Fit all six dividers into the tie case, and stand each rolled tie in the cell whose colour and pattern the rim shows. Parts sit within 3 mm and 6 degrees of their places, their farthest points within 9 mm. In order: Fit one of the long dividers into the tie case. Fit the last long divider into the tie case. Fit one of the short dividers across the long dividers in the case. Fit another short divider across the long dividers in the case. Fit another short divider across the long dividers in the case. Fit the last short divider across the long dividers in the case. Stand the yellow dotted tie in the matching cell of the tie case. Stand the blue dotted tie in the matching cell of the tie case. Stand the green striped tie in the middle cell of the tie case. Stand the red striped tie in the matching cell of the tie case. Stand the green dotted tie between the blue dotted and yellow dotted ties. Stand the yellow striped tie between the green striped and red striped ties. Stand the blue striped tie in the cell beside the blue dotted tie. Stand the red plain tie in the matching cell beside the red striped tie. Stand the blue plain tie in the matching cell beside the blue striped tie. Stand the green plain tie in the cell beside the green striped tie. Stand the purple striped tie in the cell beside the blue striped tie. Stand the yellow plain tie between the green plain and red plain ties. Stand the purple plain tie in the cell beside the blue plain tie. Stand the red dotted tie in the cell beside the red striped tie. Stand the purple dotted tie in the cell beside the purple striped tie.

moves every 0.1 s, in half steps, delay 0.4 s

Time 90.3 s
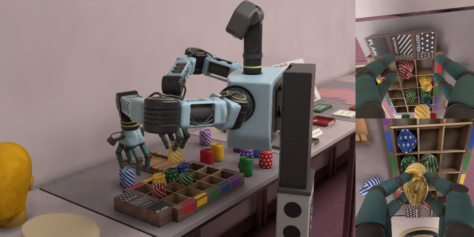C515 R494637661501600501575500433019t519486632i519521632m481518632r481484632e517571736 L461640620504600505430499572066t519541631i519459631m481459631r481541631e489579549

R502602493
R504582499
R504552499
hold
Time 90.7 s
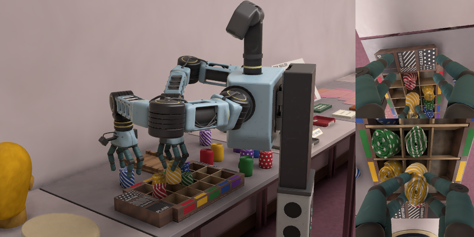C515 R492651645501600501577500436019t519486632i519521632m481518632r481484632e509577718 L455639612500600501431500573066t519541631i519459631m481459631r481541631e492580545

hold
hold
hold
hold
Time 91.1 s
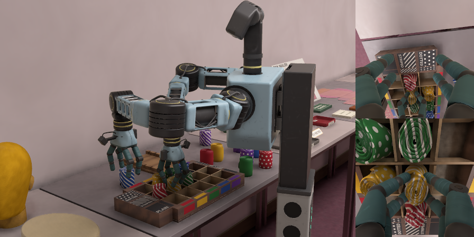C515 R493664645500600500577500436019t519486632i519521632m481518632r481484632e508584716 L455639612500600500432500573066t519541631i519459631m481459631r481541631e492580545

hold
R502498503 L502498503
R504498505
hold
R502500503 L502498503
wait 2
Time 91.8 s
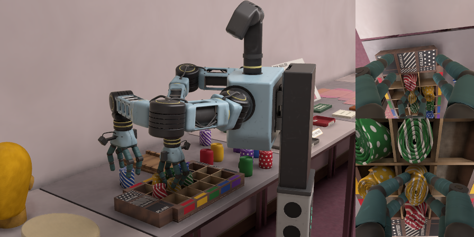C515 R493664645500600500577500436019t519486632i519521632m481518632r481484632e508584716 L455639612500600500432500573066t519541631i519459631m481459631r481541631e492580545

R503498500t500502499i500496499m500495498r500504499 L502504519
Rt500490500i500505499m500506499r500492500 L499510538500498500500
Rt500478500i500516500m500519500r500480500 L496516561e459482544
R502496503t500475499i500519499m500522499r500477499 L494520578500496500500
Rt500481499i500516500m500519499r500480499 L492524592501494502500
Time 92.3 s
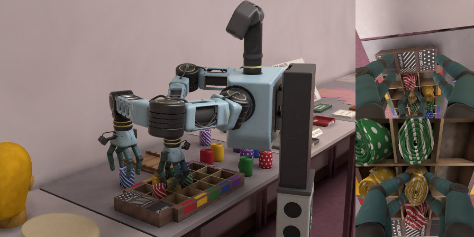C515 R493664645500600500577500436019t519486632i519521632m481518632r481484632e508584716 L455639612500600500432500573066t519541631i519459631m481459631r481541631e492580545

R502492503m500510499r500489499 L492526602501494502500
R503474500t500497500i500504500 L492528607501494502500
R504450505 L491528610501494502500
R509428531500494500500 L491530613501494502500
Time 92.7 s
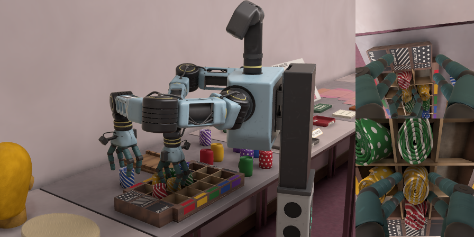C515 R493664645500600500577500436048t519468632i519532632m481531632r481470632e508584716 L454641620500600500431500572066t519541631i519459631m481459631r481541631e486578551

R517418565500486500500 L491530613501494502500e459504607
R524428607500478500500 L492530615501494502500
R532446640500470500500 L493530612501494502500
R535462660502466499500 L492528607
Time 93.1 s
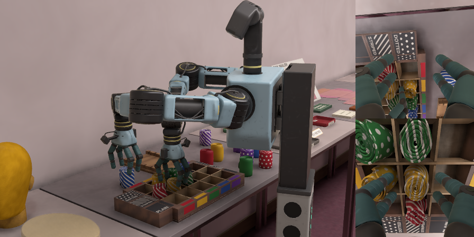C515 R493661645500600500577500436066t519459631i519541631m481541631r481459631e509582717 L453646636500600500428500570066t519541631i519459631m481459631r481541631e477576565

R538470668502462499500 L491526600501496502500
R539474669502462499500e607488640 L494524590501496502500
R539476669502462499500e626494635 L494520580501494502500
R539476669502462499500e641502621 L495518569
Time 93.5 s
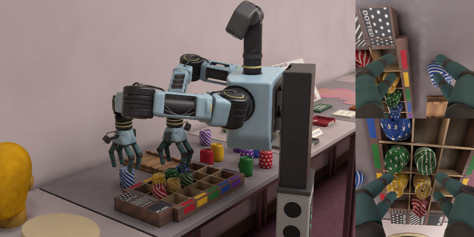C515 R496649659499600500583500444066t519459631i519541631m481541631r481459631e513576732 L451651654500600499426501567066t519541631i519459631m481459631r481541631e471578583

R540476666503462498500 L495514556
R538478658503464498500 L498510537
R535478644503468498500
R529482624502472499500
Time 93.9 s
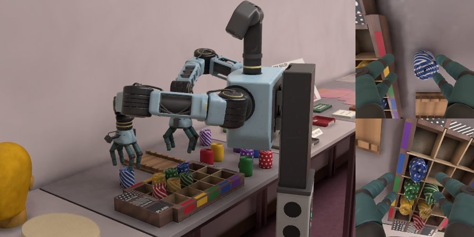C515 R501644686499600499592501462066t519459631i519541631m481541631r481459631e530573756 L449655670500600499425501566066t519541631i519459631m481459631r481541631e469581598

R524486600502478499500
R517492565503486500500
R510496533504492499500
R504498512
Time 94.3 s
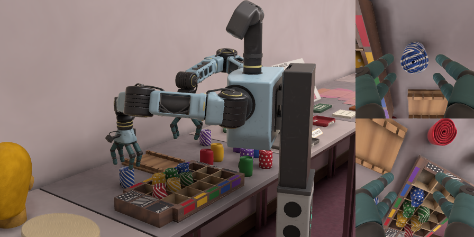C515 R507641712500600499598500481066t519459631i519541631m481541631r481459631e555576771 L449657677500600499424500565066t519541631i519459631m481459631r481541631e470583606

hold
hold
R503498498500500500500
hold
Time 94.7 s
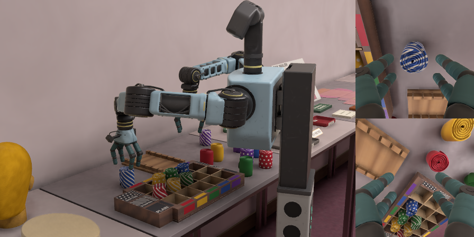C515 R510639725499600499600500491066t519459631i519541631m481541631r481459631e568579775 L449657678500600500424500565066t519541631i519459631m481459631r481541631e470583606

hold
hold
R500500497
R499500496 L501500494
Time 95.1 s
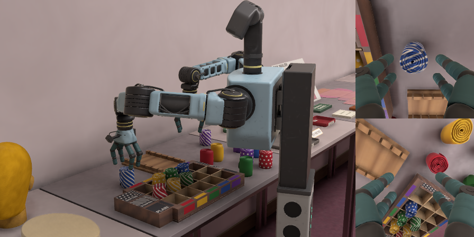C515 R510639726500600500600500492066t519459631i519541631m481541631r481459631e568579775 L449657677500600500424500565066t519541631i519459631m481459631r481541631e470583606

hold
hold
hold
L500498497
hold
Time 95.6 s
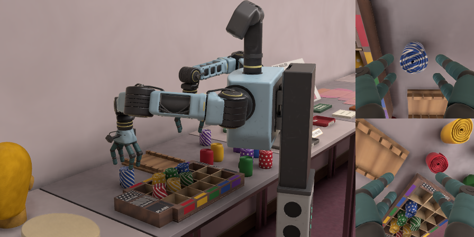C515 R510639726500600500600500492066t519459631i519541631m481541631r481459631e568579775 L449658677500600500424500565066t519541631i519459631m481459631r481541631e470583606

hold
L502520496t500495500i500505500m500505500r500495500
L504540495
L506548495t500495500i500505500m500505500r500495500
L505542496t500495500i500505500m500505500r500495500
L503528498t500495500i500505500m500505500r500495500
Lt500495500i500505500m500505500r500495500
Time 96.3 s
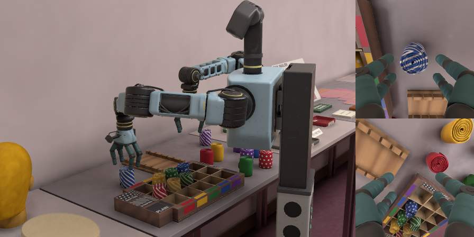C515 R510639726500600500600500492066t519459631i519541631m481541631r481459631e568579775 L448658677500600500424500565065t519541631i519459631m481459631r481541631e470583606

Lt500495500i500505500m500505500r500495500
Lt500495500i500505500m500505500r500495500
Lt500495500i500505500m500505500r500495500
Lt500495500i500505500m500505500r500495500
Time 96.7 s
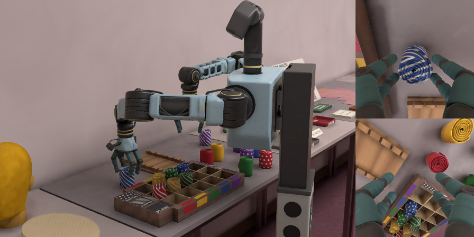C515 R510639726500600500600500492066t519459631i519541631m481541631r481459631e568579775 L449665677500600500424500565053t519534631i519465631m481465631r481535631e470587607

Lt500495500i500505500m500505500r500495500
Lt500495500i500506500m500505500r500495500
Lt500495500i500506500m500505500r500495500
L502496496t500495500i500506500m500506500r500494500
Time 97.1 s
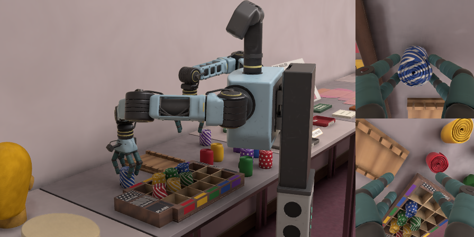C515 R510639726500600500600500492066t519459631i519541631m481541631r481459631e568579775 L449666677500600500424500565043t519528631i519470631m481470631r481530631e470587607

L502482496t500495500i500506500m500506500r500494500
L500462497t500494500i500507500m500506500r500494500
L502436499i500507499m500507499r500493499
L502422499t500494499i500508499m500507499r500493499
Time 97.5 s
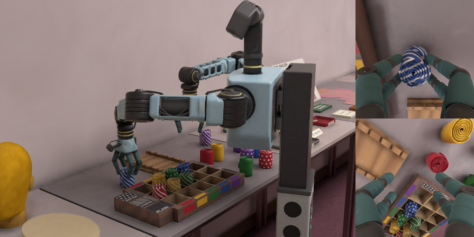C515 R510639726500600500600500492066t519459631i519541631m481541631r481459631e568579775 L449666677500600500424500565034t519524631i519474632m481474631r481526631e470587607

L503436498502498499500t500493499i500508499m500507499r500493499
Lt500493499i500508499m500507499r500493499
Lt500498499i500508499m500507499r500493499
L502496499500500500500i500503498m500507499r500493499
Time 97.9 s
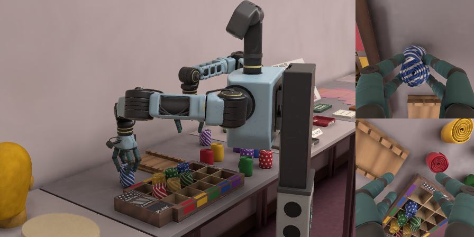C515 R510639726500600500600500492066t519459631i519541631m481541631r481459631e568579775 L449661676500600500424500565027t519520632i519477632m481478632r481522632e470585606

Lm500507499r500493499
L502498499i500502499m500503499r500493499
Lt500496499i500507498m500506498r500494498
L510488497t500495499i500509498m500508497r500493497
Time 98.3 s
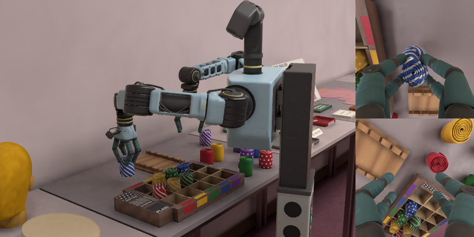C515 R510639726500600500600500491066t519459631i519541631m481541631r481459631e568579775 L449653676500600500423500564021t519517632i519480632m481480632r481519632e470581604

L532466496
L565446493i500508498
L608438490e505454474
L640444486e507450477
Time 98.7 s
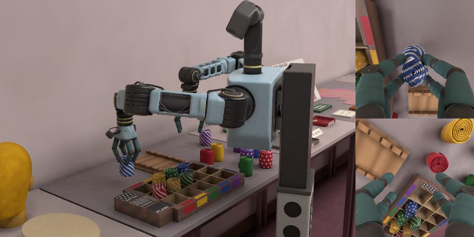C515 R510639726500600500600500492066t519459631i519541631m481541631r481459631e568579775 L449653677500600500423500564023t519519631i519479632m481481632r481517632e470581604

L662454484
L671462482
L673466483
L673472483
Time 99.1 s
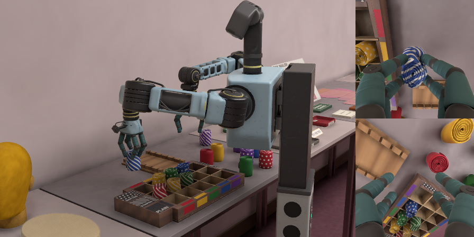C515 R510639726500600500600500492066t519459631i519541631m481541631r481459631e568579775 L457647676499600501423499564020t519518631i519482631m481482631r481516631e470577601

L673484483
L662512484
L630558486
L593598489e503528563
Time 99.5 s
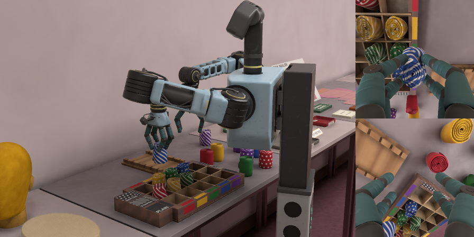C515 R510639726500600500600500491066t519459631i519541631m481541631r481459631e568579775 L483640674499600501423499564019t519518631i519482631m481482631r481516631e472569600

L551618494
L524614495
L509594495
R502498496 L504570495
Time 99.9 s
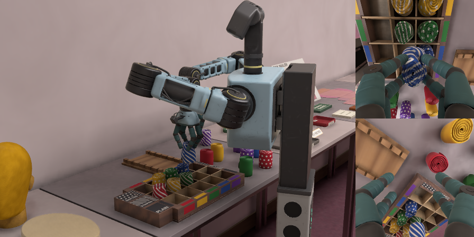C515 R510639726500600500600500492066t519459631i519541631m481541631r481459631e568579775 L509641672499600500423499564019t519518631i519482631m481483631r481516631e473567607

L502542496
hold
hold
hold
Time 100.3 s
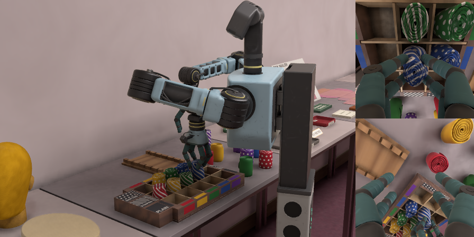C515 R510639726500600500600500492066t519459631i519541631m481541631r481459631e568579775 L515659671500600500423500564019t519518631i519482631m481483631r481516631e473574615

hold
L502498499t500498499i500505498m500505498r500495498
L502496499t500506500i500496500m500496500r500505500
Lt500518500i500483500m500483500r500518500
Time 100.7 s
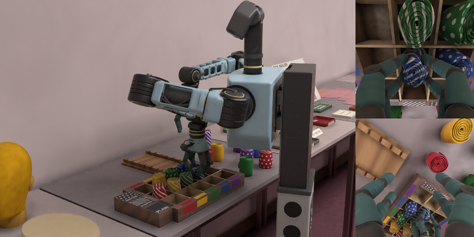C515 R510639725500600500600500492066t519459631i519541631m481541631r481459631e568579775 L515664671500600500423500564019t519518631i519482631m481483631r481516631e473577616

Lt500522500i500478500m500478500r500523500
Lt500518499i500480499m500479499r500521499
L500492497t500509499i500488499m500488499r500512499
L502470496
L502444496
L503422498
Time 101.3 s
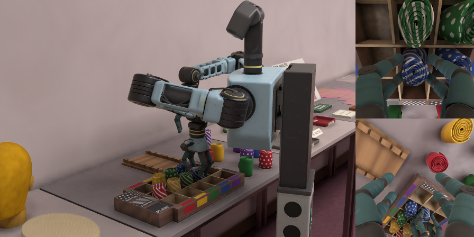C515 R510639725500600500600500492066t519459631i519541631m481541631r481459631e568579775 L515664671500600500423500564045t519532632i519471632m481471632r481529632e473576616

L503416498
L502436499
L500464497
hold
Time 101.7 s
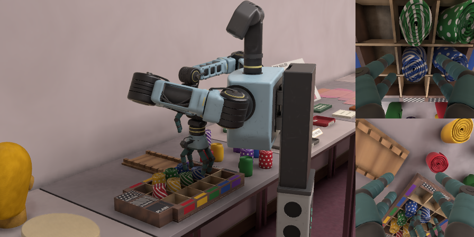C515 R510639726500600500600500492066t519459631i519541631m481541631r481459631e568579775 L515660671500600500423500564066t519541631i519459631m481459631r481541631e473574615

hold
hold
hold
B497499496
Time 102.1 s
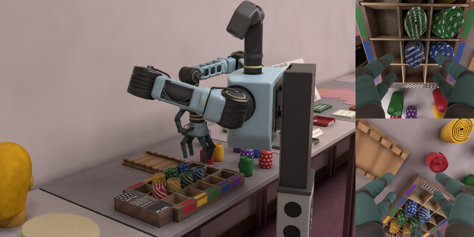C515 R510639725500600500600500492066t519459631i519541631m481541631r481459631e568579775 L515649671500600500423500564066t519541631i519459631m481459631r481541631e474570612

B488494483
B476488466
B464483450
B456480439
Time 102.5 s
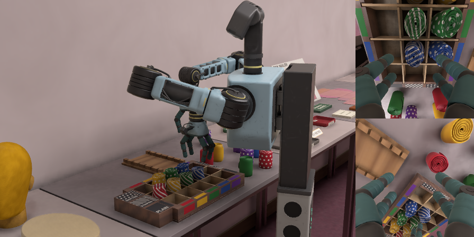C515 R510639726500600500600500491066t519459631i519541631m481541631r481459631e568579775 L515649671500600500423500564066t519541631i519459631m481459631r481541631e474569612

B452479434
B452479434
B457481440
L494500495 B465484451
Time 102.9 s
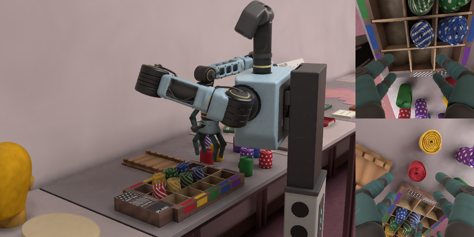C515 R531639733500600500598500481066t519459631i519541631m481541631r481459631e589579776 L530649678500600500431500572066t519541631i519459631m481459631r481541631e481569622

B477489467
B489495484
hold
hold
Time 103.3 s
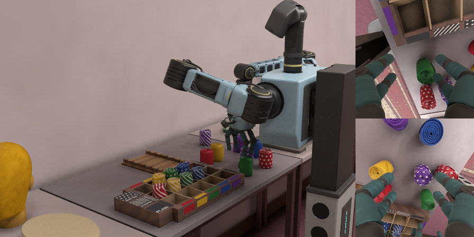C515 R570639740500600500593500463066t519459631i519541631m481541631r481459631e635579772 L559649687500600500445500584066t519541631i519459631m481459631r481541631e499569641

hold
hold
hold
hold
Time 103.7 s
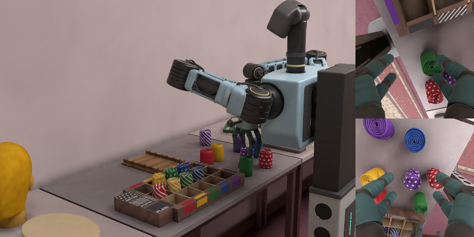C515 R576639741500600500591500459066t519459631i519541631m481541631r481459631e650580768 L563649688500600500449500586066t519541631i519459631m481459631r481541631e507569647

R508516514500510500500 L481506522500494500500
R515532526500520500500 L458512547500488500500
R523552546500532500500 L428518580500480500500
R524564557500540500500 L405524603500476500500
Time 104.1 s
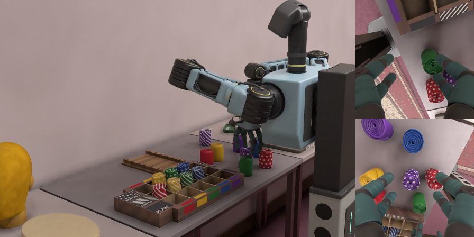C515 R577638741500600500591500459066t519459631i519541631m481541631r481459631e652580768 L565649688500600500449500586066t519541631i519459631m481459631r481541631e507569648

R526570563500542500500 L389526615500472500500
R526568560501542502500 L383528620501470502500
R523560553501538502500 L387526615501470502500
R521550544501532502500 L395524606502472503500
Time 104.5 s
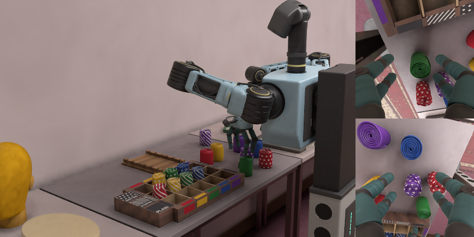C515 R579644745500600500586500449066t519459631i519541631m481541631r481459631e654582768 L557650696500600500443500582066t519541631i519459631m481459631r481541631e506571647

R516534531 L411522591502476503500
R511518514500510500500 L426518574502482503500
L454512548501488502500
hold
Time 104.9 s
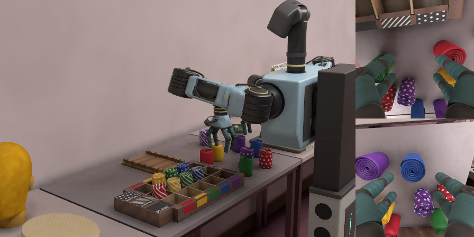C515 R582654755500600500572500431066t519459631i519541631m481541631r481459631e660586766 L539655715501600499431501572066t519541631i519459631m481459631r481541631e507577650

hold
hold
hold
R504502502
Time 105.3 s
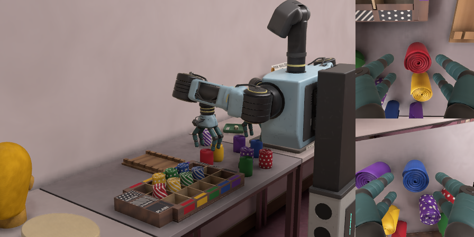C515 R584657757500600500567500426066t519459631i519541631m481541631r481459631e661587765 L527657726501600499424501565066t519541631i519459631m481459631r481541631e510582655

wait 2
R507504502 L504502502
R508504504 L505502504
L507502502
hold
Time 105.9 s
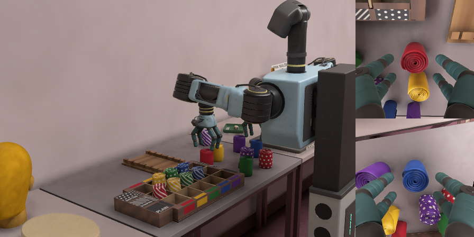C515 R584657757500600500567500426066t519459631i519541631m481541631r481459631e661587765 L527657727500600500423500564066t519541631i519459631m481459631r481541631e510582655

hold
hold
R502522499t500505500i500495500m500495500r500505500 L503522500t500495500i500505500m500505500r500495500
R500542497 L504542502t500494500
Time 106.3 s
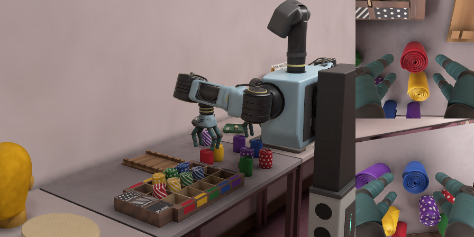C515 R584658758500600500567500426066t519459631i519541631m481541631r481459631e662587765 L527657727500600500423500564066t519541631i519459631m481459631r481541631e511582656

R500550497t500505500m500495500r500505500 L504552502i500505500m500505500r500495500
R503546498t500505500i500495500m500495500r500505500 L504546502t500495500i500505500m500505500r500495500
R504530499t500505500i500495500m500495500r500505500 L503528500501500502500t500495500i500505500m500505500r500495500
Rt500505500i500495500m500495500r500505500 L504516499t500495500i500505500m500505500r500495500
Rt500505500i500495500m500495500r500505500 Lt500495500i500505500m500505500r500495500
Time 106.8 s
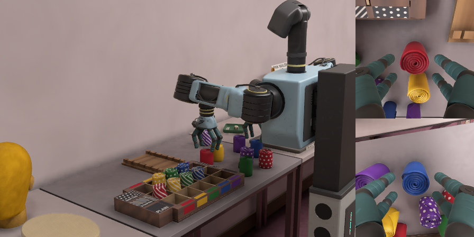C515 R584660758500600500567500426060t519462631i519538631m481538631r481462631e661588766 L527660728500600500423500564060t519538631i519461631m481462631r481538631e511584656

Rt500505500i500495500m500495500r500505500 Lt500495500i500505500m500505500r500495500
Rt500505500i500495500m500495500r500505500 Lt500495500i500505500m500505500r500495500
Rt500505500i500495500m500495500r500505500 Lt500495500i500505500m500505500r500495500
Rt500505500i500494500m500495500r500505500 Lt500495500i500505500m500505500r500495500
